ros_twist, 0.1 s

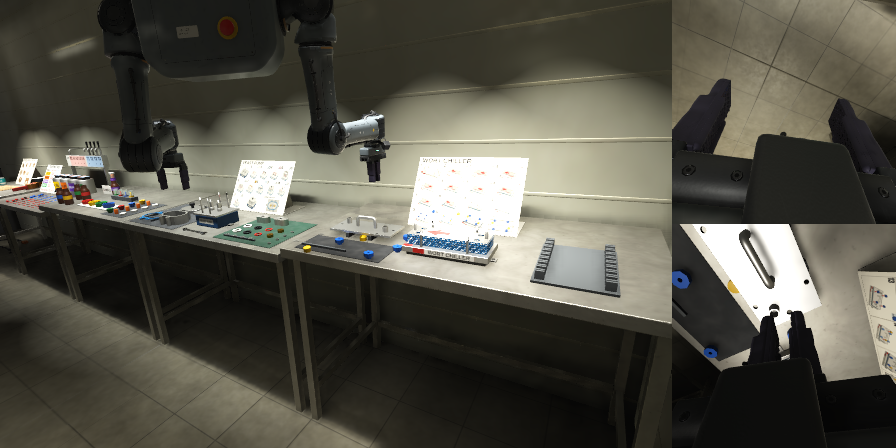R 409 -400 223, 1 -2 -100, 67 -74 2, 14. L 342 361 259, 0 0 -100, -29 -96 0, 94. Base. Camera -1034 -328 505, 95 6 -30, 4 -100 -8

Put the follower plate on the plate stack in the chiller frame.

right_twist: {linear: {x: 0.000, y: 0.033, z: -0.030}, angular: {x: -0.02, y: 0.02, z: -1.14}}
right_gripper: {position: 0.014}
left_twist: {linear: {x: 0.000, y: 0.000, z: 0.000}, angular: {x: 0.00, y: 0.00, z: 0.00}}
left_gripper: {position: 0.094}
cmd_vel: {linear: {x: 0.000, y: 0.000}, angular: {z: 0.00}}
